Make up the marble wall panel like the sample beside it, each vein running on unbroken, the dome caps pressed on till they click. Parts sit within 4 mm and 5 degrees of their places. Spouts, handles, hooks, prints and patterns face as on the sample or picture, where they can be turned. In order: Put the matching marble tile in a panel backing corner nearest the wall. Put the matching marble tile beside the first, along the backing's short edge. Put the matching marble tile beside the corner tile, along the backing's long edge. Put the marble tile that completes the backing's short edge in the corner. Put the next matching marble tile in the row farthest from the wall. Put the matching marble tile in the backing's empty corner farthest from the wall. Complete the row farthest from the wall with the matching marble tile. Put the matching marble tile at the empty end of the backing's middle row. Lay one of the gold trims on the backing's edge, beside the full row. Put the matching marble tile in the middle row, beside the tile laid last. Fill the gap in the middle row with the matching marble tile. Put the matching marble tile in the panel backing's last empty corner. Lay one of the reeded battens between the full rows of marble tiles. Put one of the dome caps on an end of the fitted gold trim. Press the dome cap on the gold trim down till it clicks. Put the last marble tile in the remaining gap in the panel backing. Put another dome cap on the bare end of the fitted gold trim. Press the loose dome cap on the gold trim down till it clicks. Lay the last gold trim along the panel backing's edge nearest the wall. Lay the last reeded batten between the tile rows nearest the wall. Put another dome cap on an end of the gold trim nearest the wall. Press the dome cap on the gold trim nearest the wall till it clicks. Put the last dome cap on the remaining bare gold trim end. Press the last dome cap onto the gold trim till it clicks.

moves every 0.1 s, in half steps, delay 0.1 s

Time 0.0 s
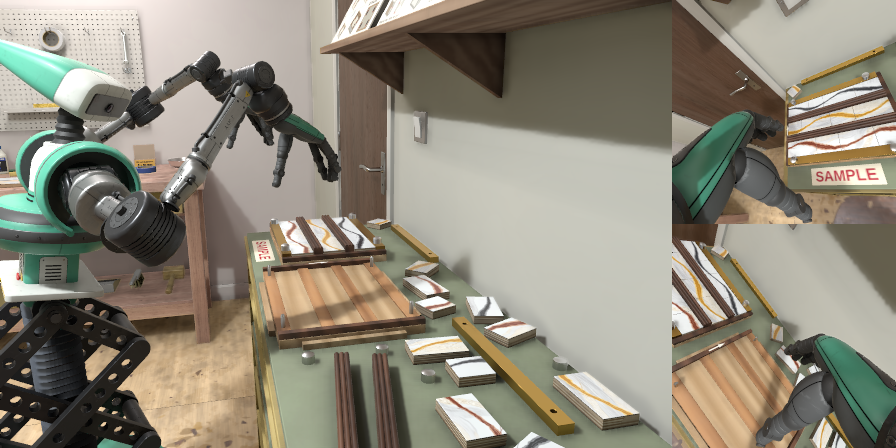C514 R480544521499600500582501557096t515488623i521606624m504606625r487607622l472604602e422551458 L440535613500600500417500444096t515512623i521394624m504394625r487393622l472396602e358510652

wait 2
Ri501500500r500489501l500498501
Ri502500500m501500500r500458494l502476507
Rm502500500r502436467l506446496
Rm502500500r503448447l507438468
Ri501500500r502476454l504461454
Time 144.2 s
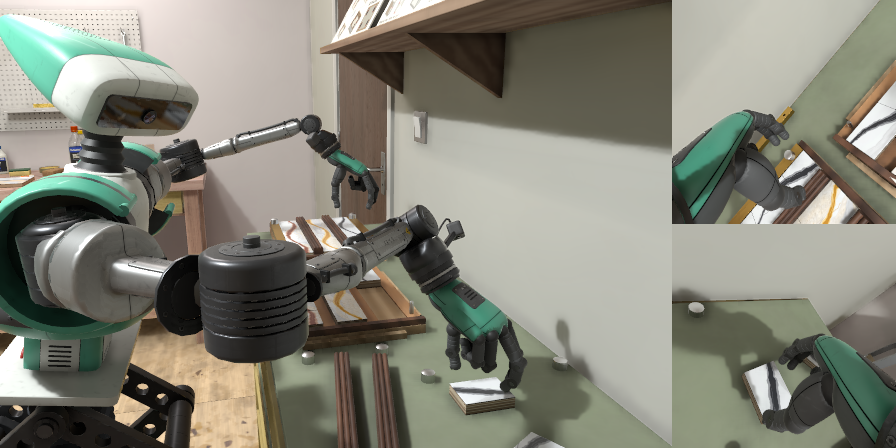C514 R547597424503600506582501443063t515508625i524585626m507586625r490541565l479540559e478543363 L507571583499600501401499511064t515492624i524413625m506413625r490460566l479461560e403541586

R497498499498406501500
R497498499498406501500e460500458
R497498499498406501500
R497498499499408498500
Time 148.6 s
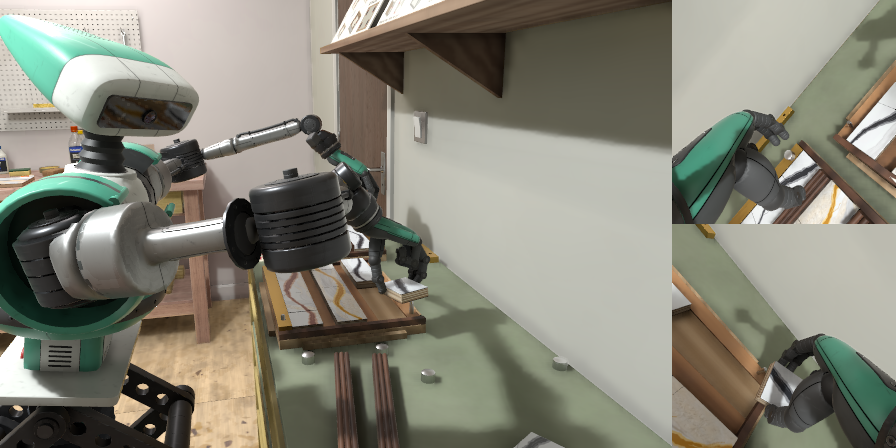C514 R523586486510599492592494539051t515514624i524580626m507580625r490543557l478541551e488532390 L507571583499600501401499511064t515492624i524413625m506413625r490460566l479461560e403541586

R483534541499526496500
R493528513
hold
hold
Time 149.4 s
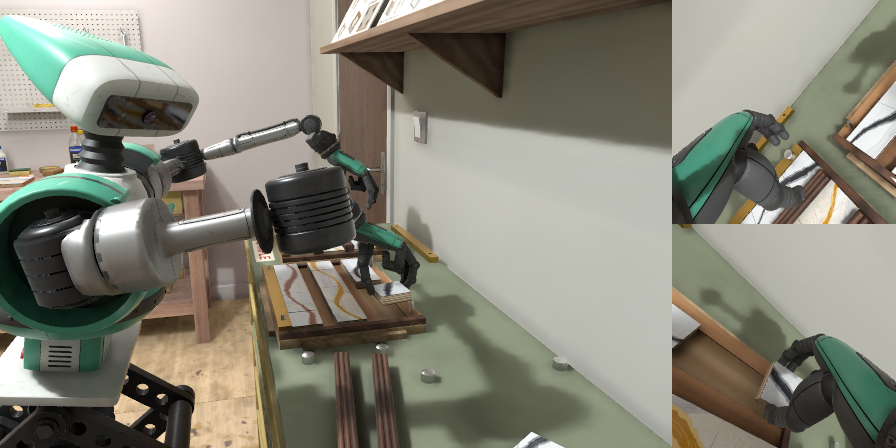C514 R520591494510599490597492522051t515514624i524580626m507580625r490543557l478541551e490533407 L507571584499600501401499511064t515492624i524413625m506413625r490460566l479461560e403542586

R499500496513500500500
R499500496513500500500
R499508496509500501500
R499518498
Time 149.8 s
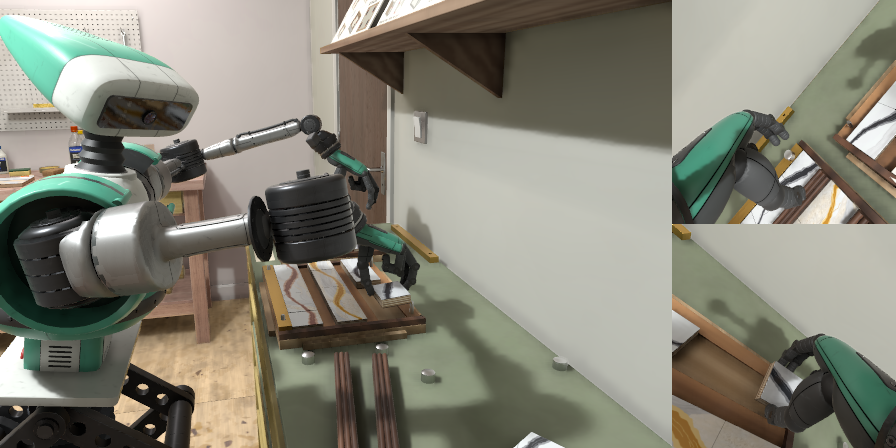C514 R520592493510600498597491521051t515514624i524580626m507580625r490543557l478541551e490534403 L507571583499600501401499511064t515492624i524413625m506413625r490460566l479461560e403542586

R500526500
R500530500
R498526501
R498520501
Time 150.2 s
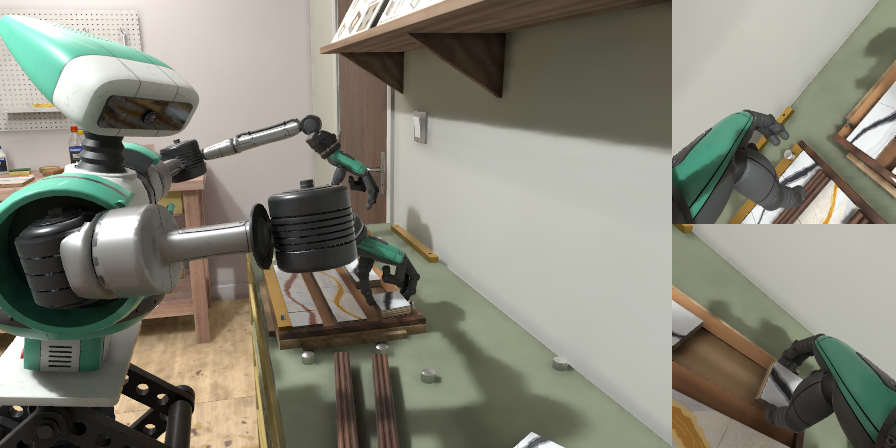C514 R520597493509600499597491521051t515514624i524580626m507580625r490543557l478541551e491537403 L507571583499600501401499511064t515492624i524413625m506413625r490460566l479461560e403542586

R497512497e500498500
R495506491499500503500t500508499m500496499
R498504492499500509500t500503500i500498500m500498500
R501506497496500514500t500499500i500501500m500501500
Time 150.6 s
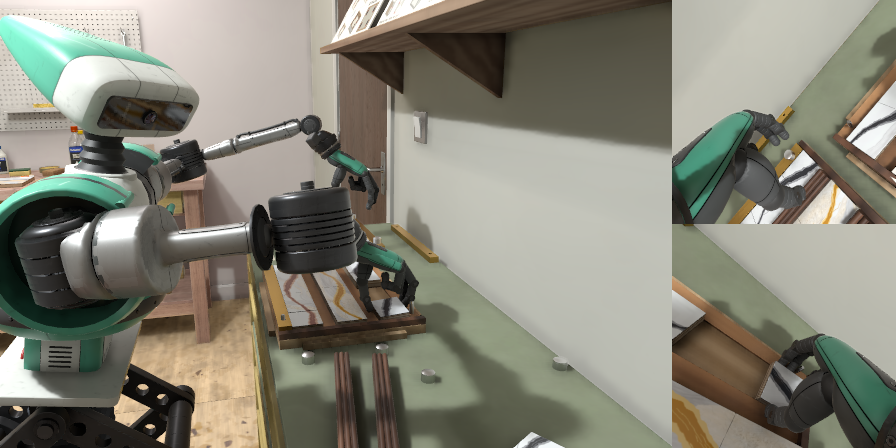C514 R519599492508600498597493522051t515514624i524580626m507581625r490543557l478541551e491538403 L507571583499600501401499511064t515492624i524413625m506413625r490460566l479461560e403542586

R504504499497500511500t500498500
Rt500497500i500501500m500501500
R499502498t500497500i500502500m500502500
Rt500495500i500504500m500504500
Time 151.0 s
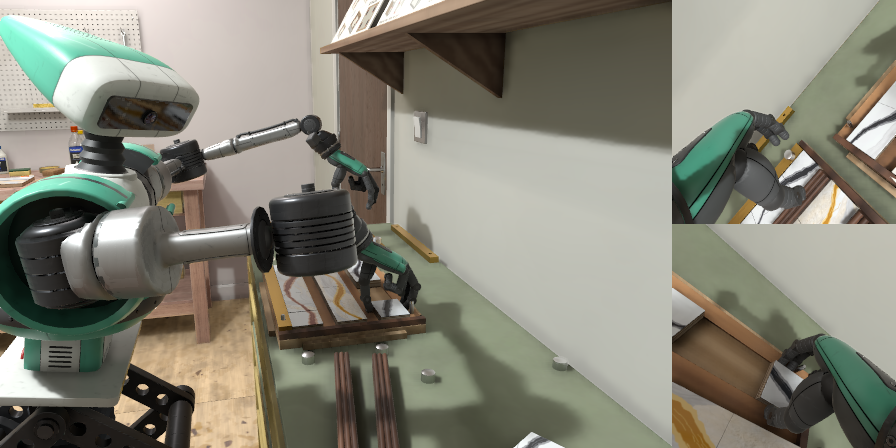C514 R519600492502600497598499521055t516512624i524582626m507582625r490543557l478541551e491538403 L507571583499600501401499511064t515492624i524413625m506413625r490460566l479461560e403542586

hold
Rt499494500m500502500
R500500500
R498484501
R497464499t499499500i500499500m499499500r500498508l501498506
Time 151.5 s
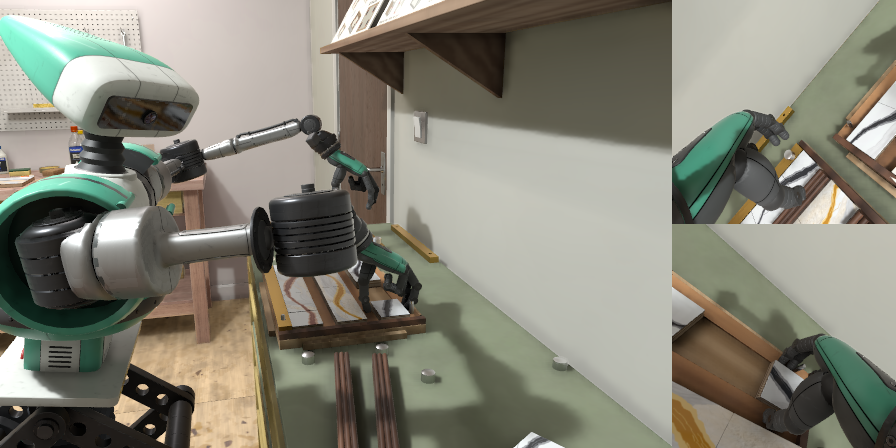C514 R519600492501600497598499521063t515508624i524585626m507585625r490543557l478541551e491538403 L507571583499600501401499511064t515492624i524413625m506413625r490460566l479461560e403542586

R498446480500502500500t500502500r500498507
R496442453500504500500t500503500m500498500r500498508l501498508
R493456425500506500500t500504500m500499500e487474431
R491480404500508500500t500509500i499496500m500496499r500500501l500500501e481482412
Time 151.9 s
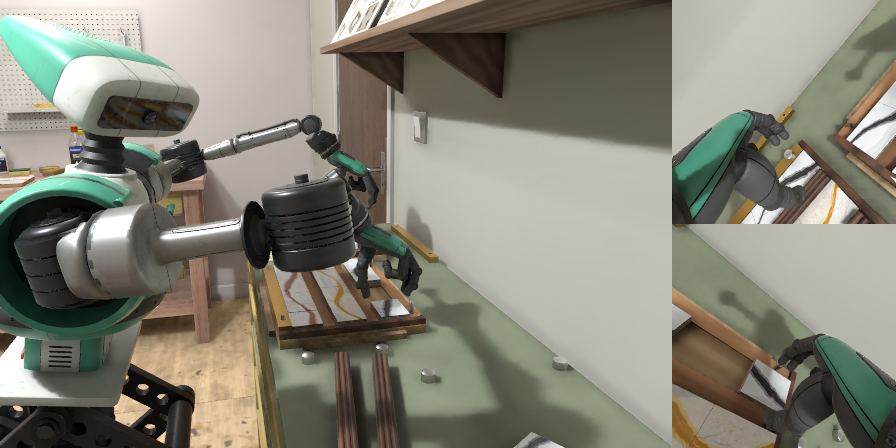C514 R519590486502600497598499520060t515509624i524585626m506584625r490541565l479539558e490535398 L507571584499600501401499511064t515492624i524413625m506413625r490460566l479461560e403542586

R492494394501508502500t500504500i500497500m500497500r500500501l500500501
R491500390501508502500t500506500m500496500l500501500
R491498390501508502500t500499500m500499500l500500501
R489500390500510500500t500502500i500498500m500499500
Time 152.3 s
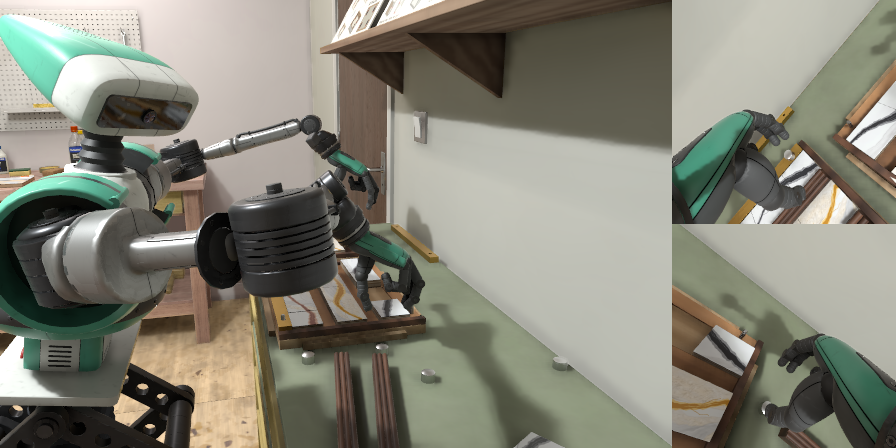C514 R517588464501600498599499514051t515515624i524582626m506580625r490540566l478539559e485534378 L507571583499600501401499511064t515492624i524413625m506413625r490460566l479461560e403541586

R489500390498510501500t501510499i499494499m500495499r500500498l501500499e444506408
R489500390499508503500t500503500i500496500m500496500r501500500l501500500
R491498392501508502500t500499500i500498500m500499500
R491500392501508502500t500504500i500496500m500497500r500500499l500500499
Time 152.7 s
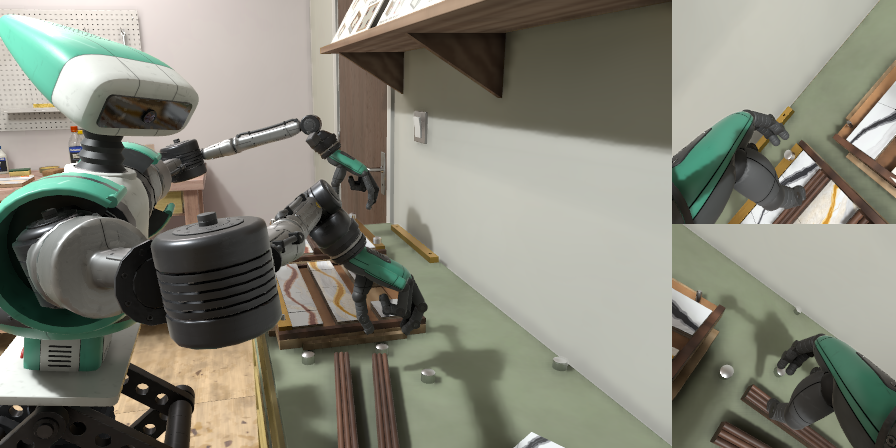C514 R514588441500600498600500508041t516520624i524577625m506576625r490540565l479539559e473536358 L507571583499600501401499511064t515492624i524413625m506413625r490460566l479461560e403541586

R491500390500510500500t500499500i500499500m500499500r499500500l500500501
R489500390501510502500t500501500i500499500m500499500
R489504397501510502500t500510498i500494499m500495499r500500499l500500499
R490512407501508502500t500502500i500496500m500497500r500500501l501500500
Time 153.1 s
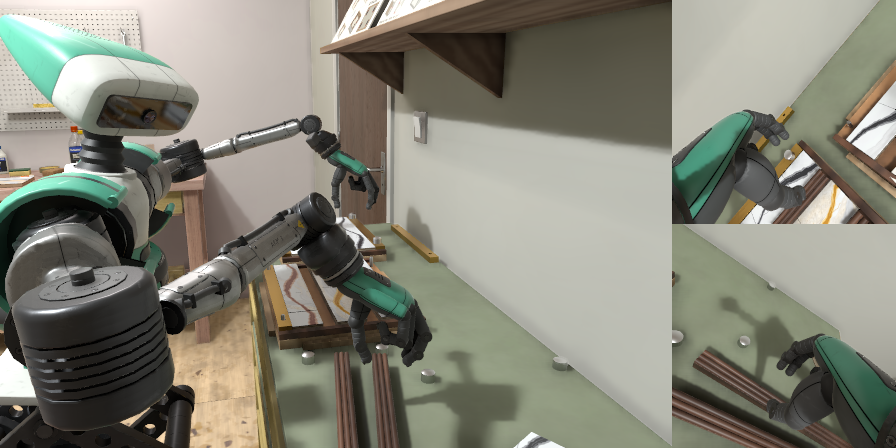C514 R512588419500600500600500501041t515520624i524576625m506575625r490540566l479539560e454542342 L507571583499600501401499511064t515492624i524413625m506413625r490460566l479461560e403541586

R494524433t500507499i500496499m500497499r501500500l500500499
R497532463t500496501i500501500m500501501r500500501l500500501
R500526487t500502500i500499500m500499500
Rt501509498i499495499m500495499r500500498l500500498
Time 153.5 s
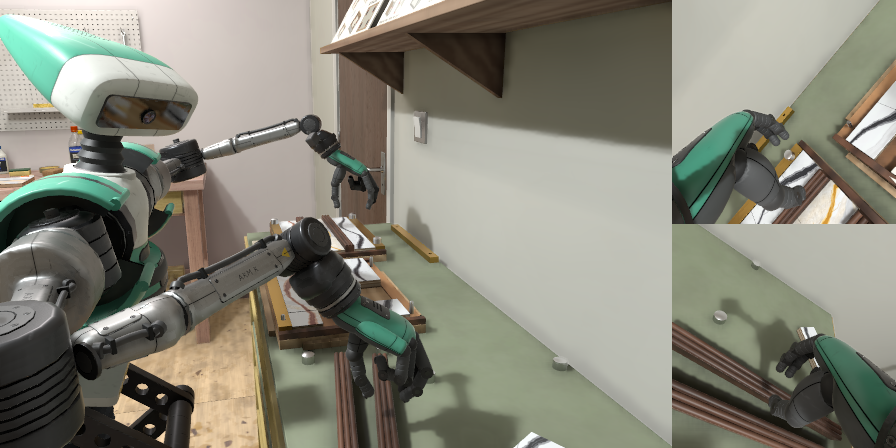C514 R511593407499600500600501498032t515525624i524572625m506572625r490540566l479539559e439546335 L507571583499600501401499511064t515492624i524413625m506413625r490460566l479461560e403541586

Rt501515497i499492499m500493498r500500497l501500497
R498498501t499495501i500501501m500500501r500500501l500500501
R497500499r500500502l500500502
R500512500m500504502l500500502
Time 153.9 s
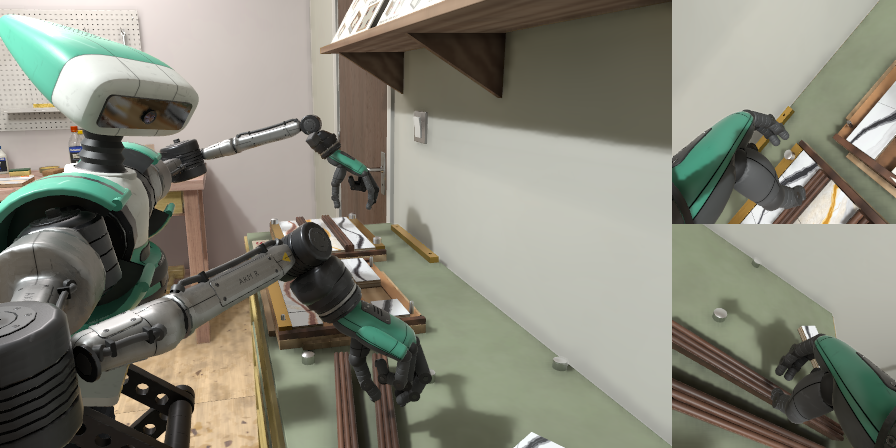C514 R511594407499600500600501498022t515531623i523568625m506569624r490540565l479539558e439546335 L507571583499600501401499511064t515492624i524413625m506413625r490460566l479461560e403541586

R503528501t500498501i500499500m500499500
R503534501t501505499i500497499
R500534500t501502500i500498500m500499500
R500524500499500498500t500505500i500495500m500495500
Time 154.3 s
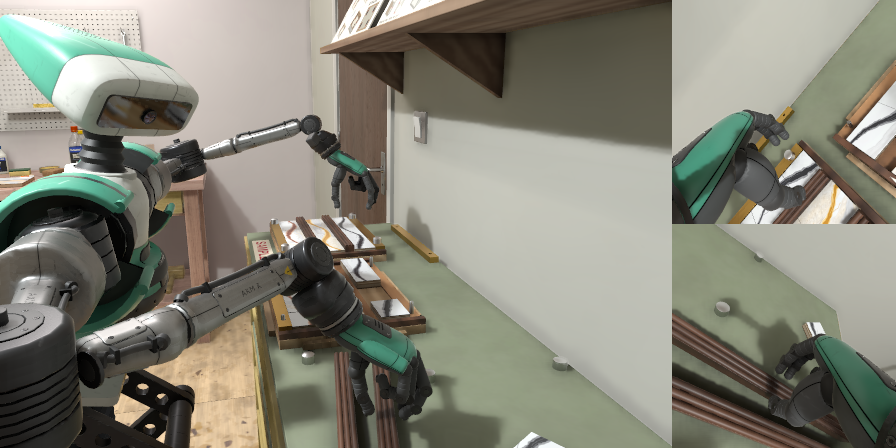C514 R512599407499600500600501498028t515526624i523569625m506569625r490540566l479539560e440546335 L507571583499600501401499511064t515492624i524413625m506413625r490460566l479461560e403541586

R500512500
R500504500i500495500m500495500
Ri500499500m500499500
Rt501514496i499494498m500495498r500500498l500500498
R500498500t503524491i499489496m499490495r500500497l501500497
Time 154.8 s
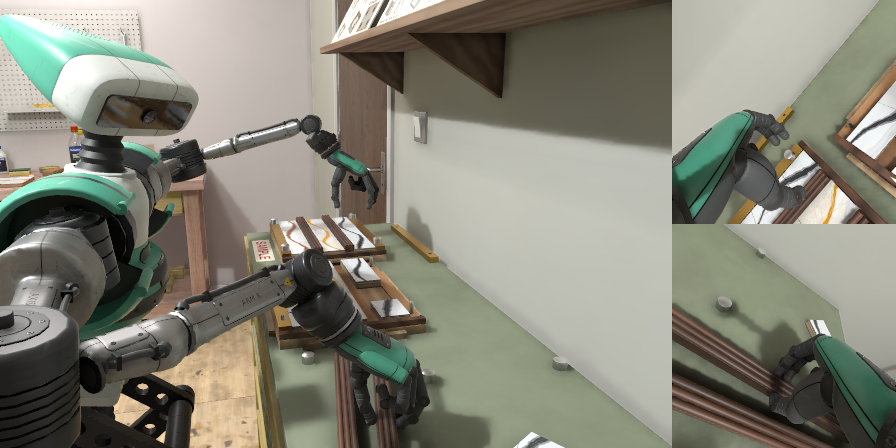C514 R512602407500600500600500498022t515528625i523565626m506565625r490540566l479539560e440547335 L507571583499600501401499511064t515492624i524413625m506413625r490460566l479461560e403541586

R500484500t503525491i499489496
R500462500i499488496m499489496r500500497l501501497
R497438505t502522492i498487496m500489496r500500497
R498420515l500500498
